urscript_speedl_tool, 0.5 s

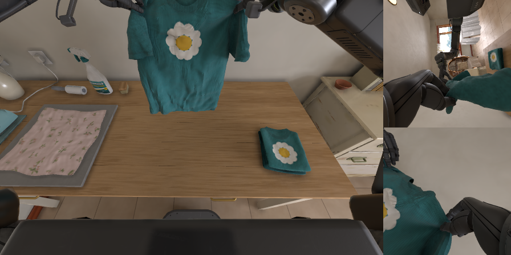R 114 107 450, -20 74 64, -23 -67 70, 0, tips 13 36 105, 19 43 106, 3 40 105, -10 38 102, -23 40 92. L -136 108 452, 68 51 52, -72 33 61, 0, tips 14 -30 106, 18 -42 106, 3 -41 107, -10 -38 102, -23 -39 92. Base. Head 0 54. Camera 1403, 0 81 58, 100 0 0

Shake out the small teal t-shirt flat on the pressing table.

speedl(in_tool([-0.030, 0.023, 0.118, -0.08, -0.04, 0.06]), a=5) # right
rq_move(255) # right
set_thumb([0.000, 0.000, 0.000]) # right
set_index([0.000, 0.000, 0.000]) # right
set_middle([0.000, 0.000, 0.000]) # right
set_ring([0.000, 0.000, 0.000]) # right
set_little([0.000, 0.000, 0.000]) # right
speedl(in_tool([-0.004, 0.084, 0.089, -0.08, -0.07, -0.22]), a=5) # left
rq_move(255) # left
set_thumb([0.000, 0.000, 0.000]) # left
set_index([0.000, 0.000, 0.000]) # left
set_middle([0.000, 0.000, 0.000]) # left
set_ring([0.000, 0.000, 0.000]) # left
set_little([0.000, 0.000, 0.000]) # left
set_base([0.000, 0.000, 0.000])
set_head([0.00, 0.00])
